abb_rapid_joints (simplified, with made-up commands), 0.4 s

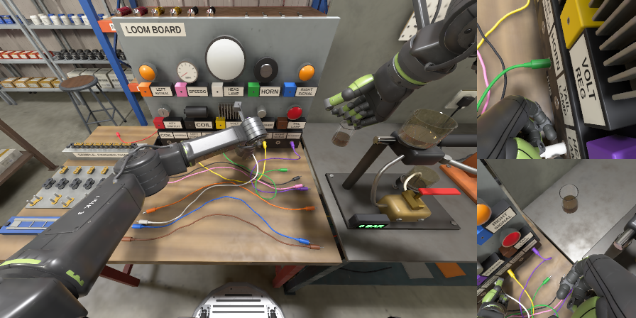R joints 106 61 -69 119 -86 96 -42, 436 -196 318, 24 68 -69, 44 -71 -55, 11, tips 18 28 106, 17 65 107, 6 44 74, -10 40 66, -21 39 60. L joints 72 2 -80 68 -140 81 1, 629 -55 49, 64 -50 -58, 0 -76 65, 11, tips 16 -29 106, 17 -66 108, 6 -43 71, -10 -40 62, -21 -40 57. Torso joints 422. Base. Head 0 47. Camera 103 -2 530, 68 0 -73, 0 -100 0
T_ROB_R: MoveAbsJ [105.7,60.6,-69.4,119.2,-86.4,96.1,-41.8], v10, fine, tool0;
T_ROB_R: g_MoveTo 11.3;
T_ROB_R: Set_thumb [17.8,28.2,106.4];
T_ROB_R: Set_index [17.5,65.0,107.5];
T_ROB_R: Set_middle [6.1,44.0,74.2];
T_ROB_R: Set_ring [-9.6,39.7,66.1];
T_ROB_R: Set_little [-21.3,39.0,59.7];
T_ROB_L: MoveAbsJ [71.8,2.4,-79.6,67.9,-139.7,81.2,0.9], v10, fine, tool0;
T_ROB_L: g_MoveTo 10.6;
T_ROB_L: Set_thumb [16.4,-28.6,106.0];
T_ROB_L: Set_index [17.4,-65.8,107.7];
T_ROB_L: Set_middle [6.4,-42.5,70.7];
T_ROB_L: Set_ring [-9.9,-40.4,62.3];
T_ROB_L: Set_little [-21.2,-39.5,56.5];
Set_torso [421.5];
Set_base [0.0,0.0,0.0];
Set_head [0.0,47.1];

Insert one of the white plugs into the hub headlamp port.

T_ROB_R: MoveAbsJ [105.5,60.8,-69.2,117.4,-85.8,96.1,-43.8], v20, fine, tool0;
T_ROB_R: g_MoveTo 11.4;
T_ROB_R: Set_thumb [17.9,28.2,106.4];
T_ROB_R: Set_index [17.0,65.1,107.5];
T_ROB_R: Set_middle [6.0,44.0,74.3];
T_ROB_R: Set_ring [-9.7,39.7,66.2];
T_ROB_R: Set_little [-21.0,39.0,60.2];
T_ROB_L: MoveAbsJ [71.7,3.2,-79.7,70.3,-139.8,82.3,2.0], v30, fine, tool0;
T_ROB_L: g_MoveTo 30.1;
T_ROB_L: Set_thumb [15.0,-13.0,111.1];
T_ROB_L: Set_index [14.4,-82.4,113.8];
T_ROB_L: Set_middle [6.4,-43.8,73.6];
T_ROB_L: Set_ring [-9.9,-39.8,67.7];
T_ROB_L: Set_little [-21.2,-39.5,58.5];
Set_base [-0.2,0.0,0.0];
Set_head [0.1,47.1];
